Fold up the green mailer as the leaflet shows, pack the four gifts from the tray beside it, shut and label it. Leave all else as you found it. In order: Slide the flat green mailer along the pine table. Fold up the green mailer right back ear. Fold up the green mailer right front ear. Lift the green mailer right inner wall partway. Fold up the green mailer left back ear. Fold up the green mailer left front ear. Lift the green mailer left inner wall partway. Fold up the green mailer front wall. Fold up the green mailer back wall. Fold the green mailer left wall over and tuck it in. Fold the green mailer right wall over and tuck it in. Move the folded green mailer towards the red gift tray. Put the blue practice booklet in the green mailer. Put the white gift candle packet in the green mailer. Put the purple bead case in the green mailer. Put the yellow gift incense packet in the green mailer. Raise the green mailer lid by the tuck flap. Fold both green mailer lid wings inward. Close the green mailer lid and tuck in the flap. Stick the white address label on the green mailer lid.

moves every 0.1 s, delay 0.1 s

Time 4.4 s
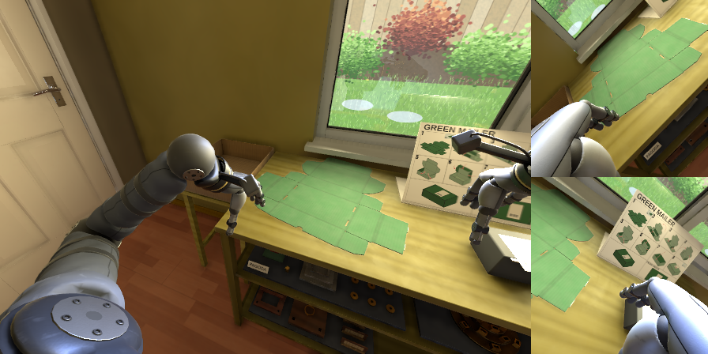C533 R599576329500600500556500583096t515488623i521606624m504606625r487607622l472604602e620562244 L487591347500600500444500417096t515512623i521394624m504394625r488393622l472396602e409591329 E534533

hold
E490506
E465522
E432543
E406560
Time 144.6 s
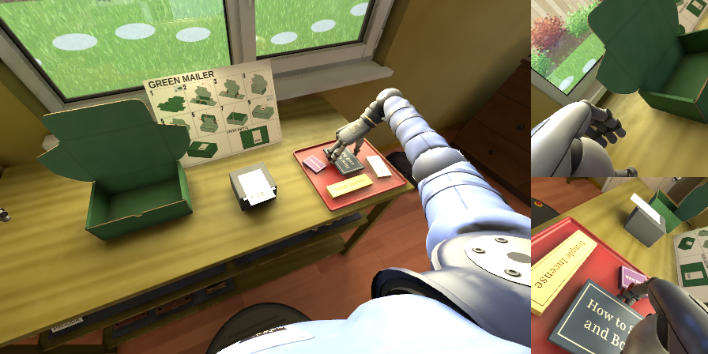C552 R570643387499600499406499466088t515495625i524599626m506598625r490541557l479541552e589587322 L348613301504598521484521404040t515481625i521426626m504426626r487425621l472424610e375599204 E480552

R500486500
R500492500r499501499
hold
R500499500
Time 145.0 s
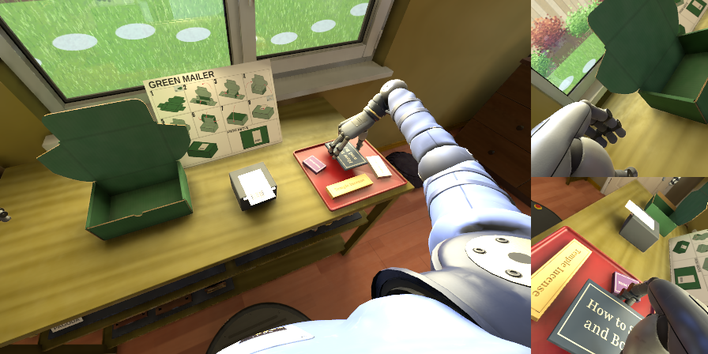C552 R570638387499600500406499466088t515495625i524599626m506598625r490542556l478541551e591586322 L348613301504598521484521404040t515481625i521426626m504426626r487425621l472424610e375599204 E480552

hold
hold
R496496499500502500500
R489489497500505500500
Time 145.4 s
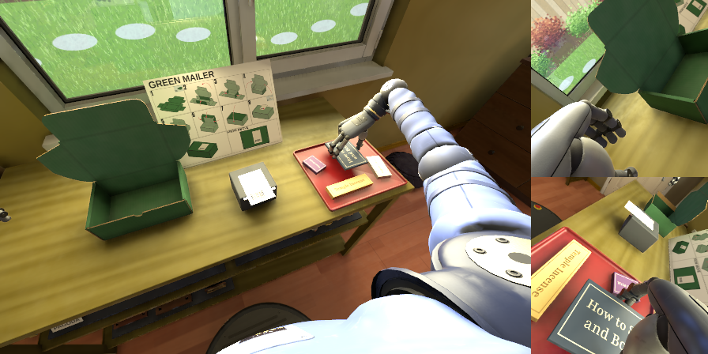C552 R569637387499600499405499468088t515495625i524599626m506598625r490542556l478541551e591586322 L348613301504598521484521404040t515481625i521426626m504426626r487425621l472424610e375599204 E480552

R481480494500509500500e517501487
R473473491500513500500e521499485
R467472489500515500500e518501485
R462475488500516501500
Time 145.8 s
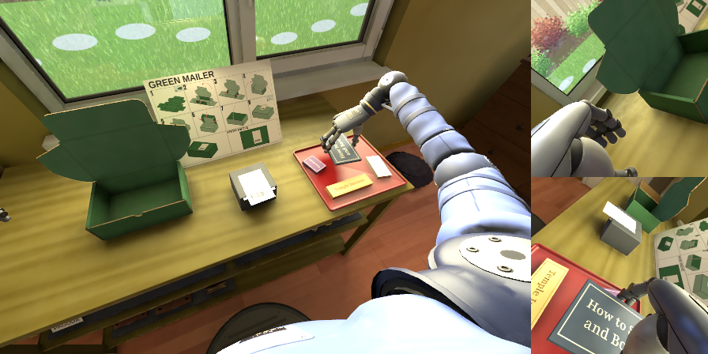C552 R558626384500600500401500485088t515495625i524599626m506598625r490542556l478541551e599587316 L348613301504598521484521404040t515481625i521426626m504426626r487425621l472424610e375599204 E480552

R459482488500517501500
R457489487500517500500
R456494487500516500500
R455498487500516501500
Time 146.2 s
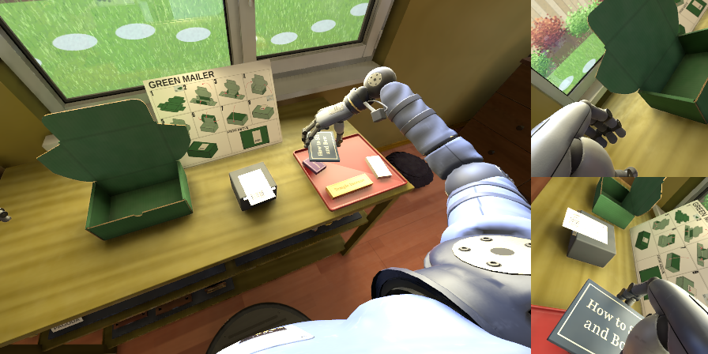C552 R539621378500600500401500510088t515495625i524599626m506598625r490542556l478541551e601589312 L348613301504598521484521404040t515481625i521426626m504426626r487425621l472424610e375599204 E480552

R455500486500516501500
R455500486500515501500
R455500486500515501500
R455500487499516500500
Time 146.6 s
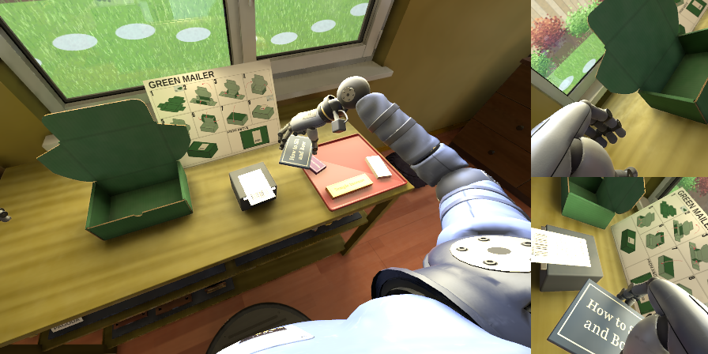C552 R519621372499600501406499534088t515495625i524599626m506598625r490542556l478541551e597593313 L348613301504598521484521404040t515481625i521426626m504426626r487425621l472424610e375599204 E480552

R455499487500516500500
R455499487500516501500
R455500486500516501500
R455500486500516500500
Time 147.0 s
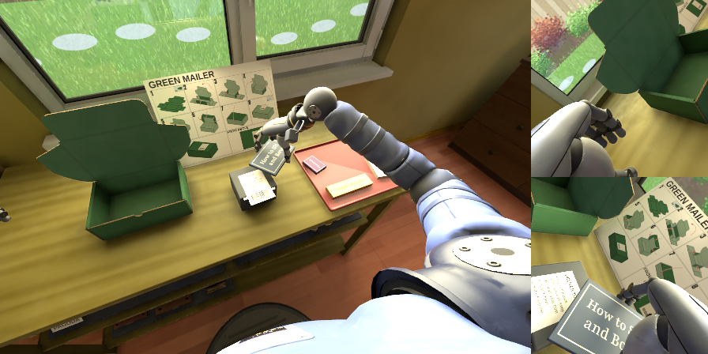C552 R499621366499600500417499556088t515495625i524599626m506598625r490542556l478541551e586599318 L348613301504598521484521404040t515481625i521426626m504426626r487425621l472424610e375599204 E480552

R455500486500516500500
R455500486500516500500
R455499486500515500500
R455499487500515500500
